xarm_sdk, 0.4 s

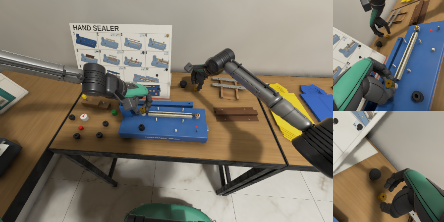R 667 -91 41, 1 0 -100, 96 26 1, 33, tips 15 23 124, 24 71 125, 6 71 125, -10 40 66, -21 39 59. L 476 129 78, -1 0 -100, -79 62 1, 15, tips 16 -32 124, 23 -62 125, 6 -63 124, -10 -40 64, -21 -39 57. Base. Head 4 43. Camera 152 8 493, 61 6 -79, 8 -100 -1
right.set_servo_cartesian([666.9, -91.3, 40.7, 179.5, 0.0, 105.3])
right.set_gripper_position(292)
right.move_thumb(14.7, 22.9, 124.5)
right.move_index(24.0, 71.0, 125.0)
right.move_middle(6.5, 70.8, 125.4)
right.move_ring(-9.7, 40.5, 65.6)
right.move_little(-21.4, 39.0, 59.3)
left.set_servo_cartesian([475.9, 128.6, 77.6, 179.6, -0.1, -128.1])
left.set_gripper_position(132)
left.move_thumb(15.6, -32.3, 123.7)
left.move_index(23.3, -61.7, 124.8)
left.move_middle(6.5, -62.7, 124.5)
left.move_ring(-9.5, -40.2, 63.5)
left.move_little(-21.2, -39.5, 57.1)
base.move(0.0, 0.0, 0.0)
head.move(4.4, 42.7)

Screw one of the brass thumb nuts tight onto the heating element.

right.set_servo_cartesian([666.9, -91.9, 40.5, 179.5, -0.1, 105.3])
right.set_gripper_position(295)
right.move_thumb(14.8, 22.7, 124.5)
right.move_middle(6.5, 70.6, 124.9)
right.move_ring(-9.7, 40.5, 65.3)
right.move_little(-21.2, 38.9, 59.3)
left.set_servo_cartesian([477.6, 129.8, 78.9, 179.9, 0.3, -141.3])
left.set_gripper_position(3)
left.move_thumb(15.7, -40.4, 121.5)
left.move_index(22.6, -56.8, 123.5)
left.move_middle(6.5, -57.8, 123.3)
left.move_ring(-9.5, -40.1, 58.8)
left.move_little(-20.6, -39.5, 53.8)
base.move(0.0, -0.2, 0.0)
